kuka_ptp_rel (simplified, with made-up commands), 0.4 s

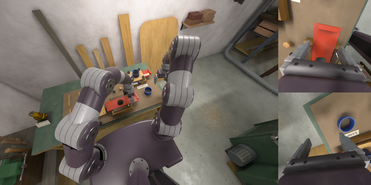R joints 30 26 15 101 0 38 -17, 404 -390 998, 1 0 -100, 23 97 0, 94. L joints -41 36 20 86 0 37 131, 391 -103 943, 0 0 -100, -100 0 0, 94. Torso joints 750. Base. Camera 7 -29 1612, 50 -20 -84, -37 -93 0

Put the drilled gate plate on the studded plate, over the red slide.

R: PTP_REL {A1 -0.02, A2 0.11, A3 -0.04, A4 -0.12, A5 -0.01, A6 0.08, A7 0.03}
L: PTP_REL {A1 7.12, A2 -10.30, A3 1.26, A4 8.98, A5 0.15, A6 -0.22, A7 -6.24}
